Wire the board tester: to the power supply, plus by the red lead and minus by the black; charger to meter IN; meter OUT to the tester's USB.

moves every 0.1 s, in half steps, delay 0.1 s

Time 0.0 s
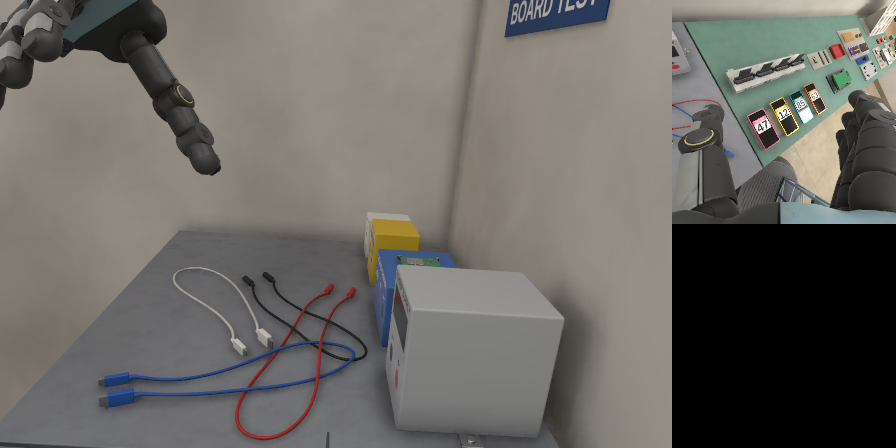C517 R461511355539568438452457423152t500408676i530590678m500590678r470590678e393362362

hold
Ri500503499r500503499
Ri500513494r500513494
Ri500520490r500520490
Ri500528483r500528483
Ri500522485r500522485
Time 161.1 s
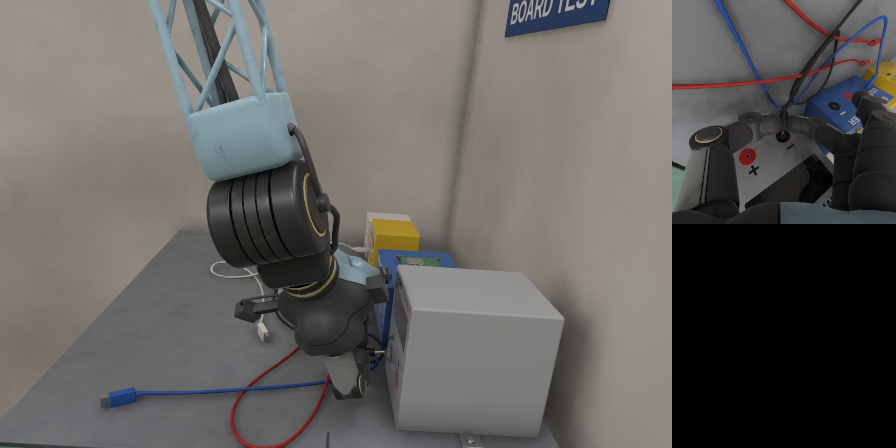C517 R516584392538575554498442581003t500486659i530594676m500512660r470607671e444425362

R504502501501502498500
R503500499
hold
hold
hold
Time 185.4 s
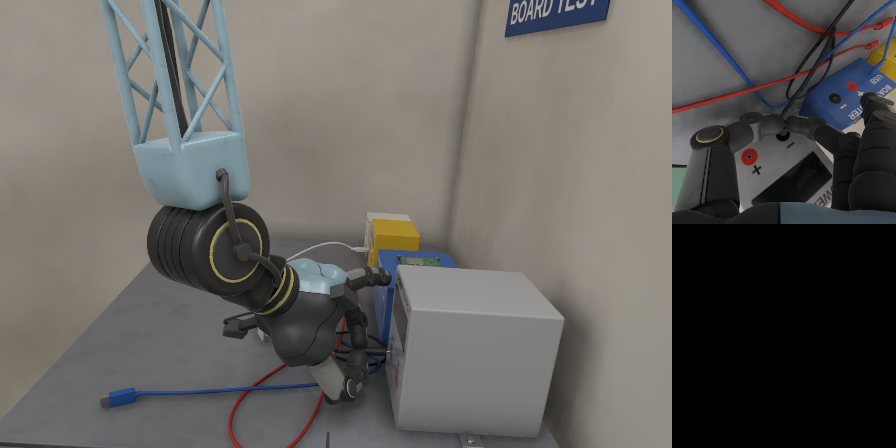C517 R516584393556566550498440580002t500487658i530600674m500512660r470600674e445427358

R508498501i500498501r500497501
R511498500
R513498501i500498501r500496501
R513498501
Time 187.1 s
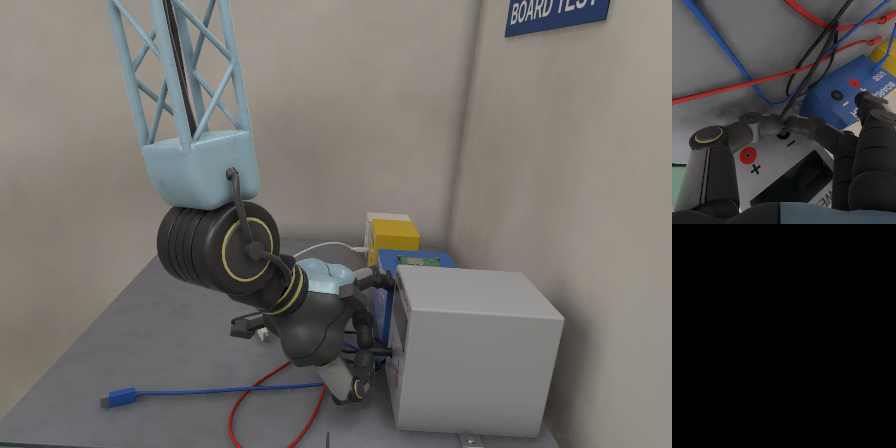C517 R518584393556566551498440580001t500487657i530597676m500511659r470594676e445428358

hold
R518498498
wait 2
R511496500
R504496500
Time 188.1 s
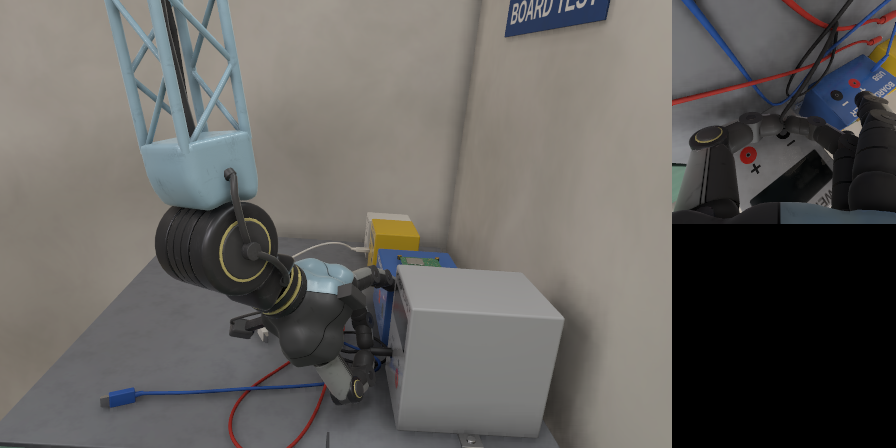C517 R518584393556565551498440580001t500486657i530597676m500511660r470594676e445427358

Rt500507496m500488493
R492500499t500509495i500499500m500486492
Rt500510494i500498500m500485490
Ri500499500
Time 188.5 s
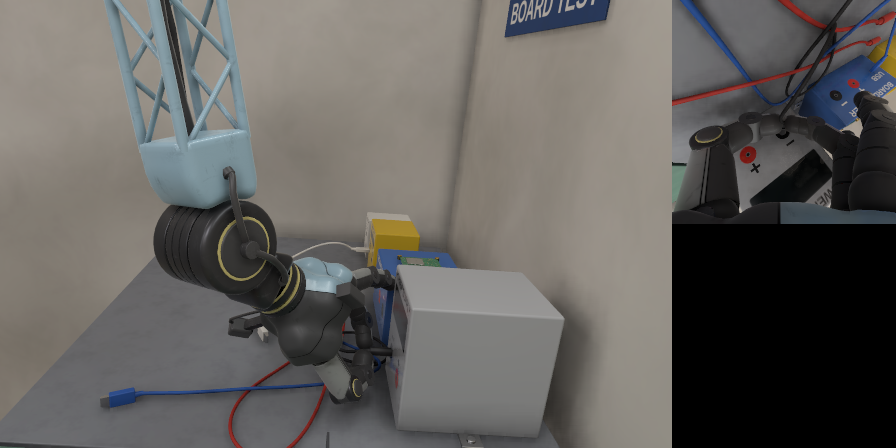C517 R517584393556565551498440580001t500486658i530595676m500510660r470595677e445427358

Rt500510494
hold
R494500500r500501499
R496500499t500506496i500508496m500490493r500508496
R500500500t500498498i500517491m500500497r500520488
Rt500493500i500523487m500507500r500522486
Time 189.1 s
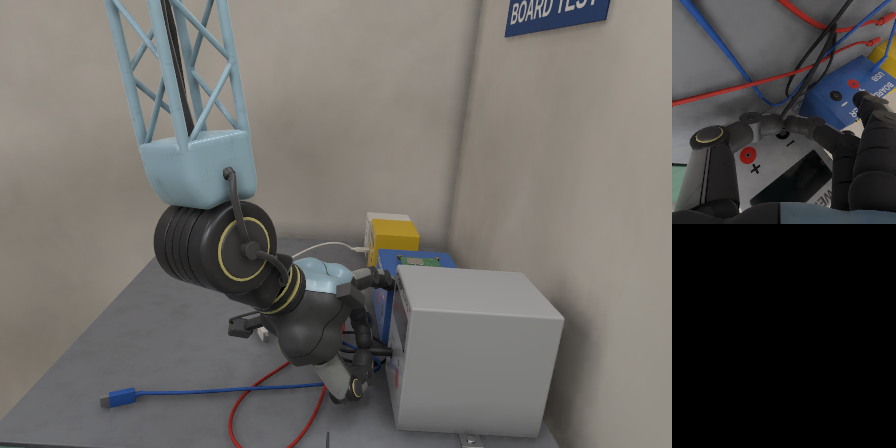C517 R517584393556566551498440580001t500487658i530598674m500511660r470599675e445427358

R500498500t500492500i500517489m500508500r500519487
Rt500493501i500514489m500508501r500512491
Rt500497500i500505496m500503500r500508494
Ri500504497r500505496
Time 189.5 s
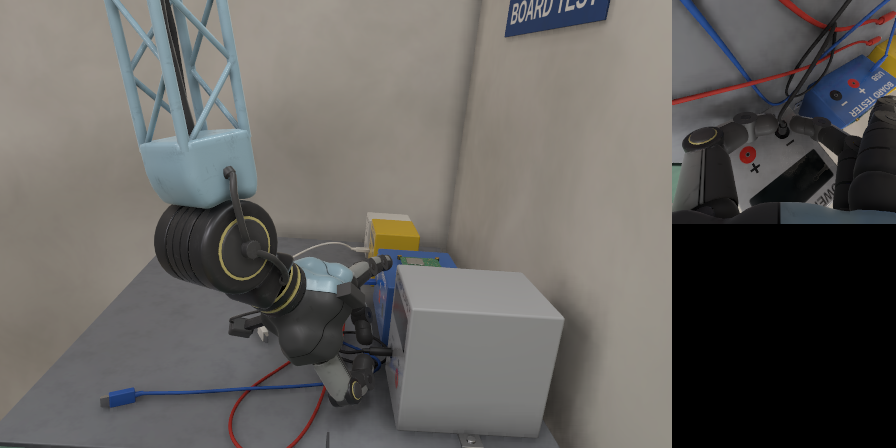C517 R518584393556565551498440580015t500480658i530617664m500518660r470620661e445427358

Ri500505496
Ri500504496
Rt500501500
hold
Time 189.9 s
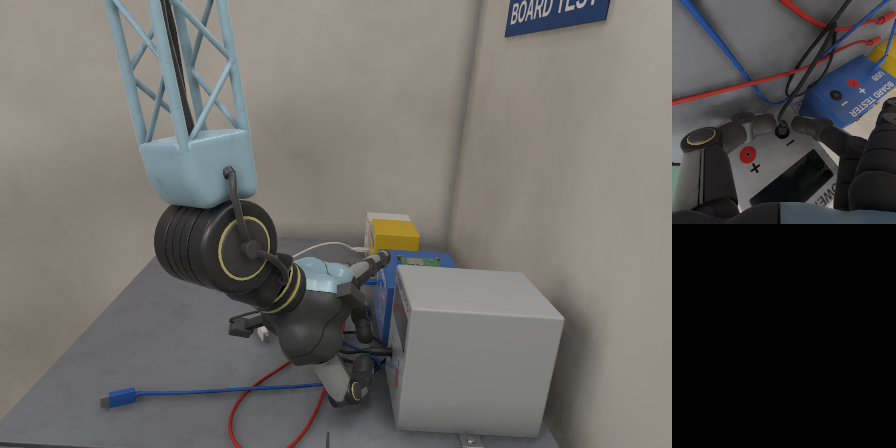C517 R518584393556565550498440580017t500479658i530623658m500519660r470625657e445427358

hold
R490492494
R478482485
R463472479
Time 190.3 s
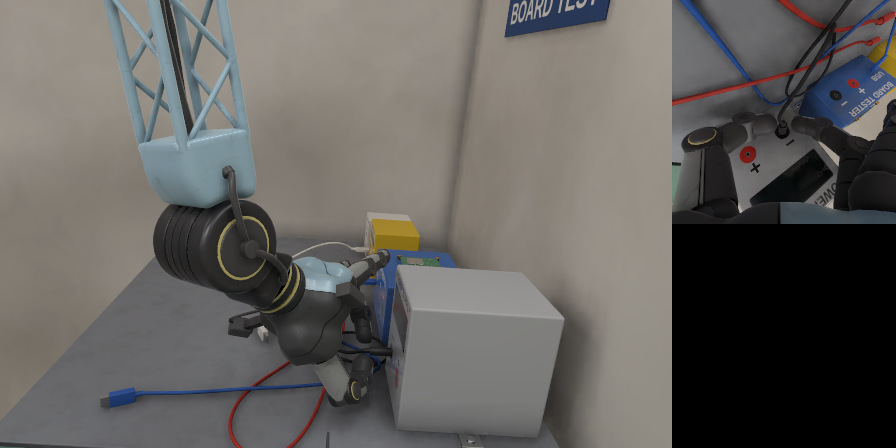C517 R516582392556565550498440580016t500479657i530625657m500519660r470625657e444425357

R458466486500498500500
R470468516499486508500
R485474548496472516500
R494478564493468519500
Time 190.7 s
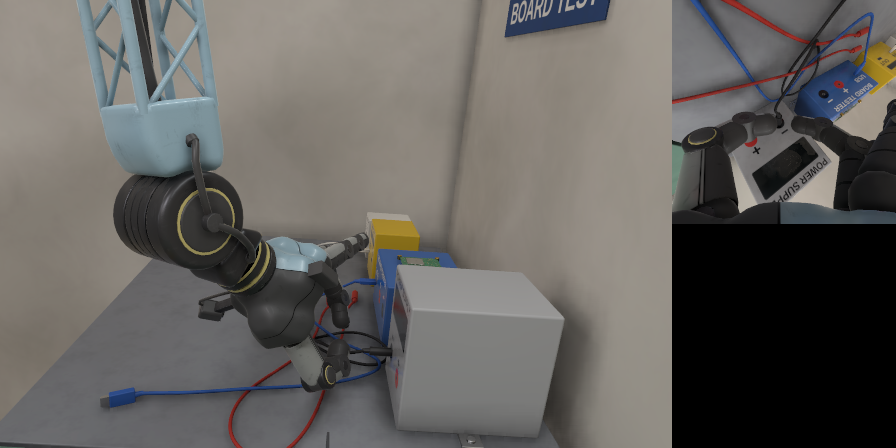C517 R509576393550568554495440580016t500479657i530625657m500519660r470625657e441417356

R494478564490470520500e487476527
R493478566487470516500e486480551
R493482566484472513500e485484565
R492486568482474512500
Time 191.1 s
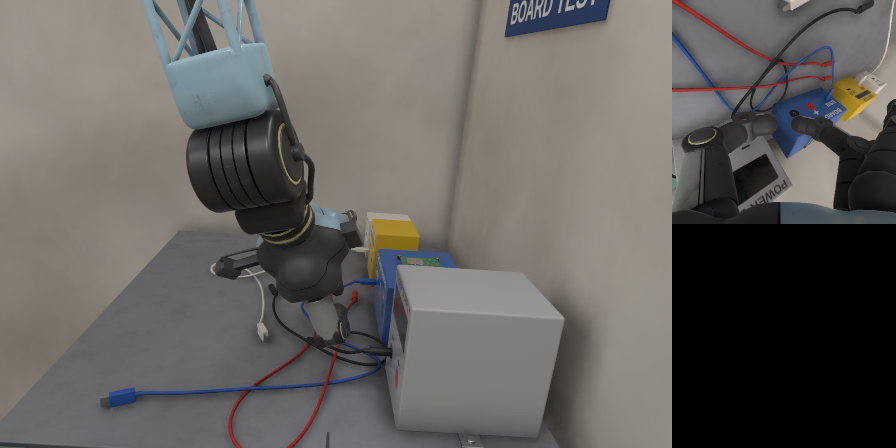C517 R507572407529577557484445582016t500479657i530625657m500519660r470625657e439412365

R492488568479474509500
R490494569479476504500
R490498569478478502500
R490502567477480497500
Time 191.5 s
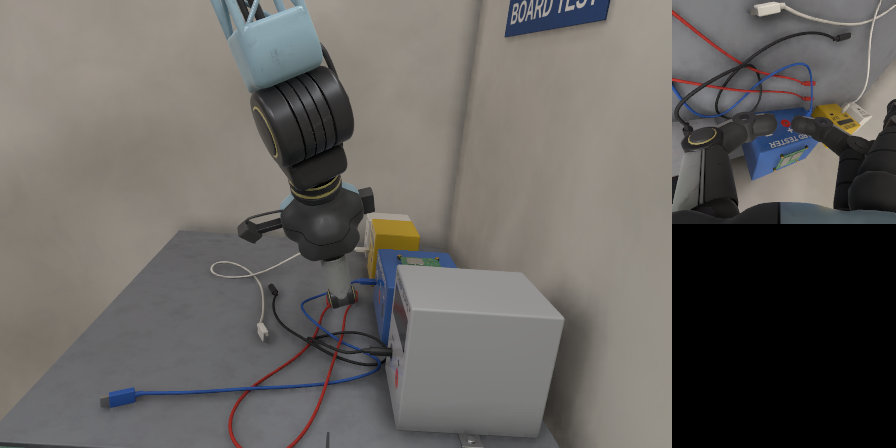C517 R506570421515586549471457585016t500479657i530625657m500519660r470625657e434412385

R490506569477480493500
R488510568478482491500
R488514568481484488500
R489518567483484484500
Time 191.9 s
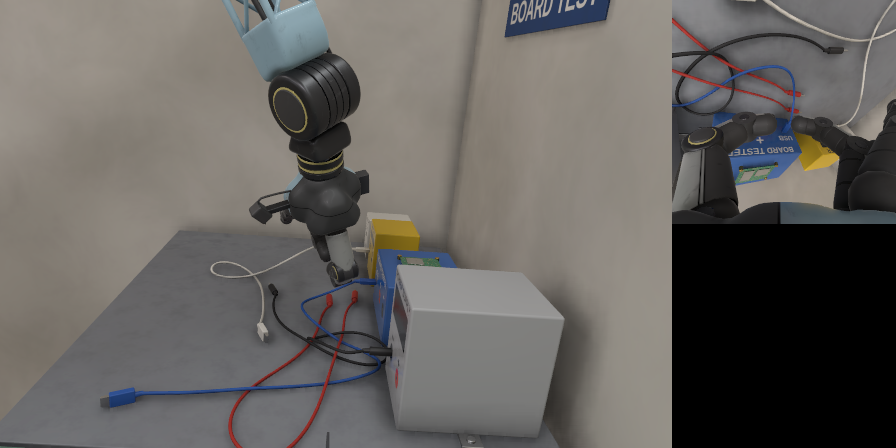C517 R504572436512592536457472586016t500479657i530625657m500519660r470625657e427414405

R487520566483482483500
R487520566485484479500
R488520562487486480500
R492512538493490486500
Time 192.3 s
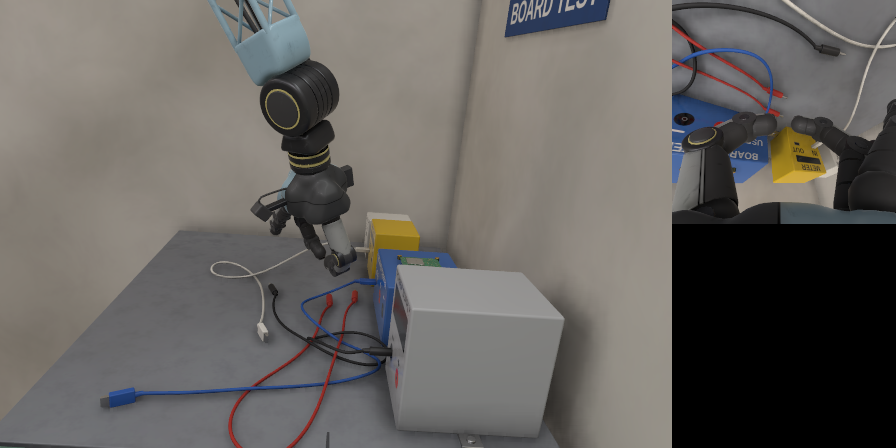C517 R502576450521594527444489582016t500479657i530625657m500519660r470625657e421417419

R497504514
hold
hold
R500500500
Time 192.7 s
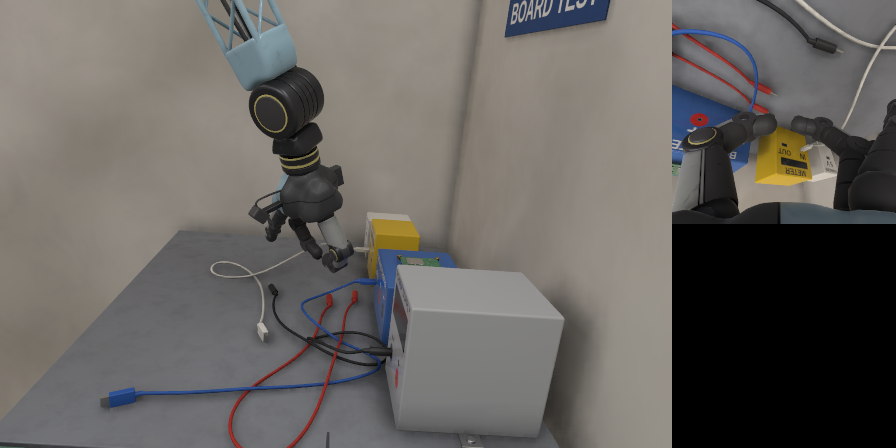C517 R501577453524594525441493580016t500479657i530625657m500519660r470625657e420417420

hold
hold
hold
R506500474501492498500t500498500m500501500
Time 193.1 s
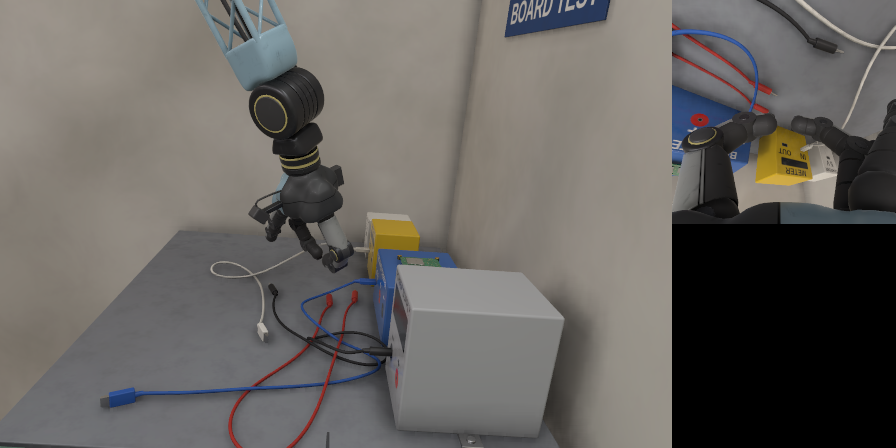C517 R501577453524594525441493580016t500479657i530625657m500519660r470625657e420417420

R511502446499484497500
R515500431500480496500
R514504432500478496500m500501500
R521518426501474498500
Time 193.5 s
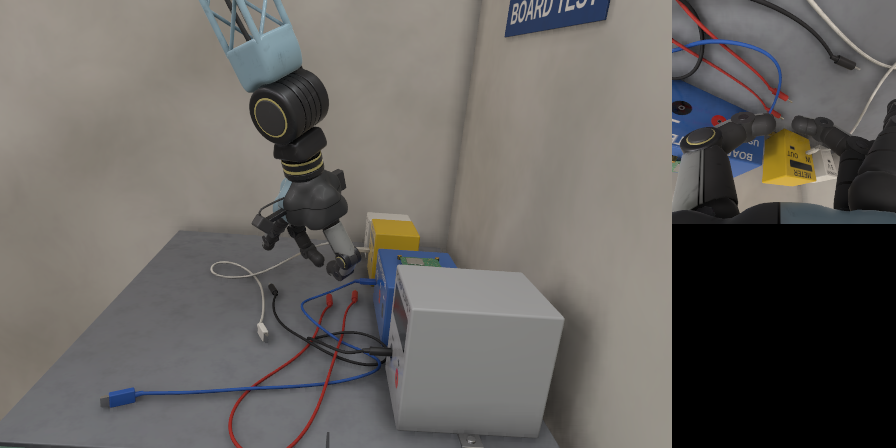C517 R503577444523593527433495574018t500478658i530625657m500520660r470625657e426415410

R527534422500472500500
R522546444499480502500
R511548477500490500500e531542471
R503542499e523536481
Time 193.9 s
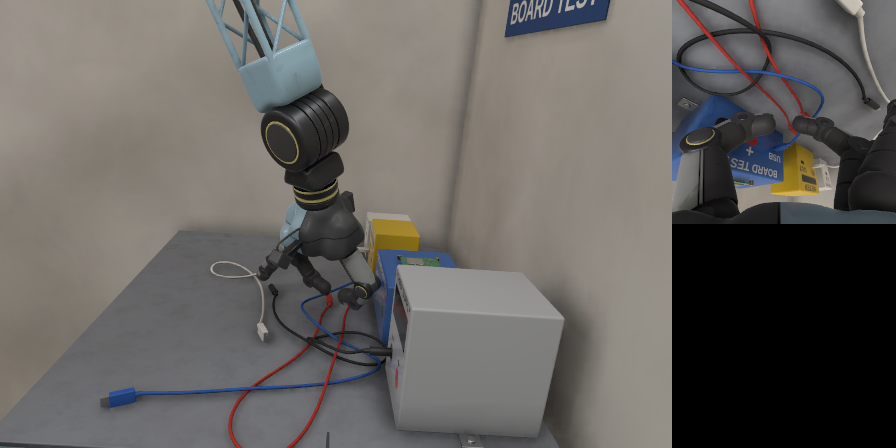C517 R507585429518593531420496560019t500478657i530625657m500520660r470625657e436423394

R499532504500500500500e514526493
R497516514500494500500
R495506524500490500500
R493502527500488500500
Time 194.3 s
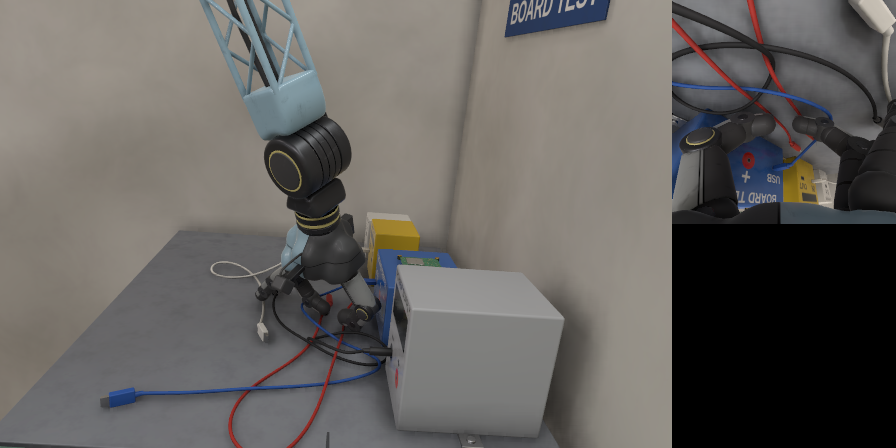C517 R507591431517593532418496557019t500478657i530625657m500520660r470625657e438427395

R494500526500486500500
R495498524500484500500
R494500521500484500500
R493502517500484500500
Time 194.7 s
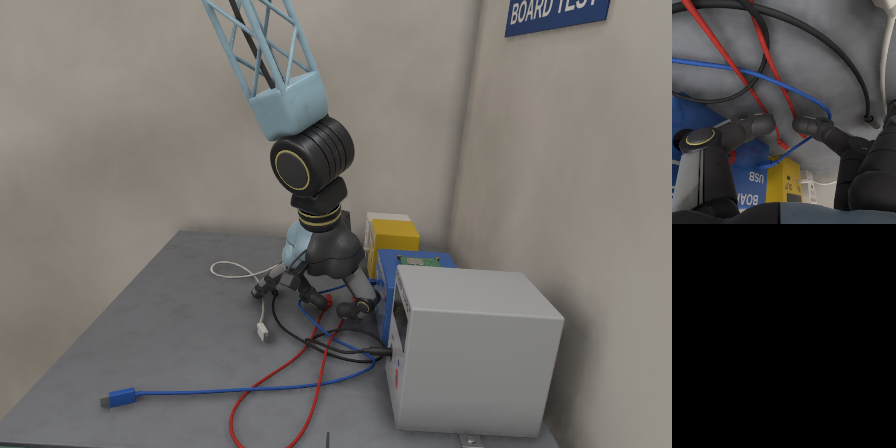C517 R506591437514593533412496548019t500478657i530625657m500520660r470625657e437428398

R497500514500486500500
R498500510500492500500
Rm500501501
hold
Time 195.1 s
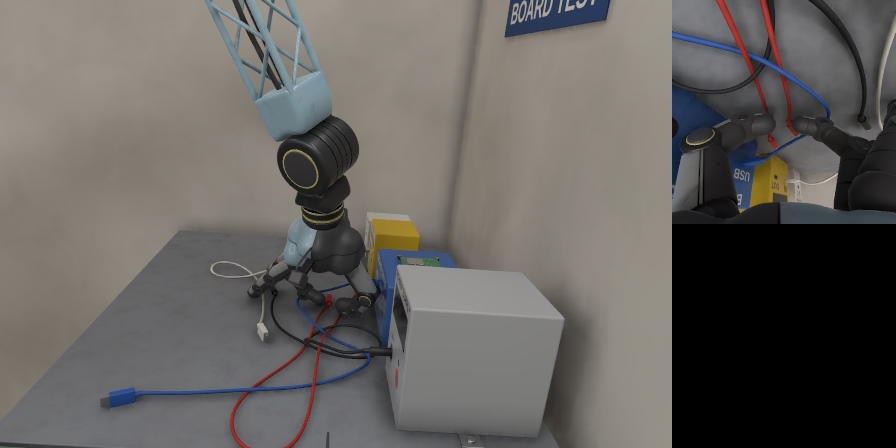C517 R505591439511593534409496540019t500478657i530625657m500520660r470625657e437429399

hold
R495500513502490501500
R492502525501480503500
R494504526501482503500
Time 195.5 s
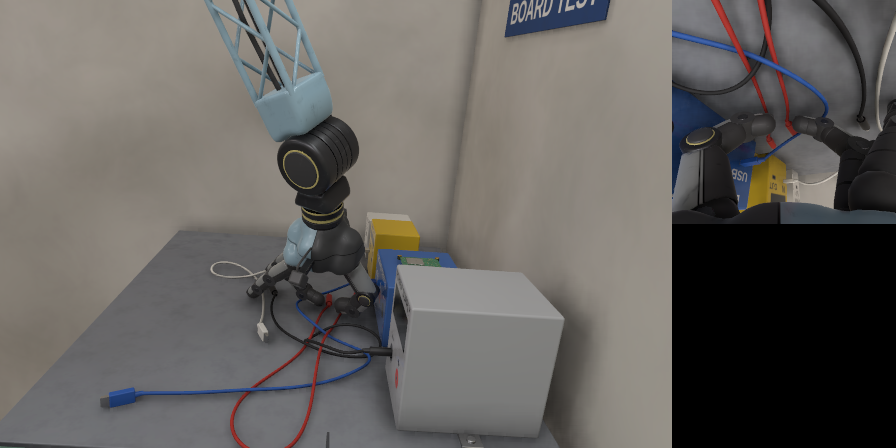C517 R505591441509593535407495536019t500478657i530625657m500520660r470625657e437431400

R497504523501490503500
R499502513500494500500
R500500504500498500500t500500501m500501500
hold
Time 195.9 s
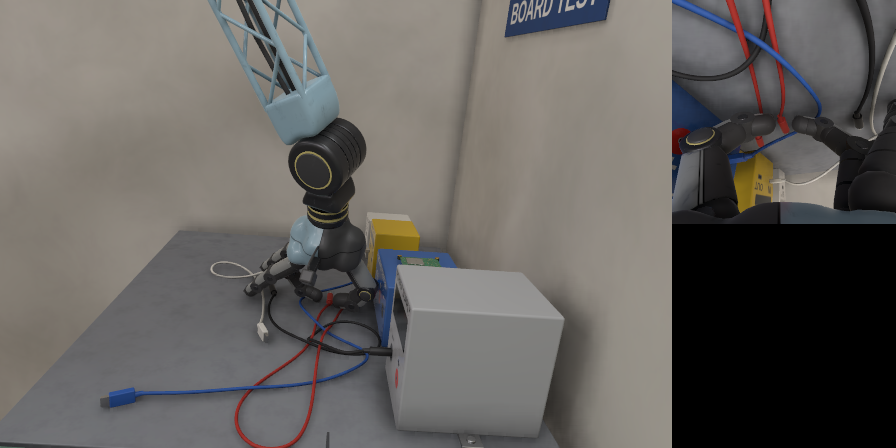C517 R504592445505593536404494528019t500478657i530625657m500520660r470625657e437432402

hold
hold
Rt500503500m500497500
Rt500505500m500495500
